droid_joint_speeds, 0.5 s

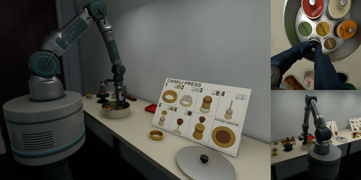R joints 64 40 123 0 18 -44, 223 -398 52, 0 0 -100, 34 94 0, 20. Torso joints 253. Base. Camera -799 -280 420, 94 -22 -25, -23 -97 1

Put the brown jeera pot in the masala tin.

[-0.03, -0.16, 0.03, 0.00, 0.13, 0.02, 0.77, 0.000, 0.000, 0.000, 0.000]
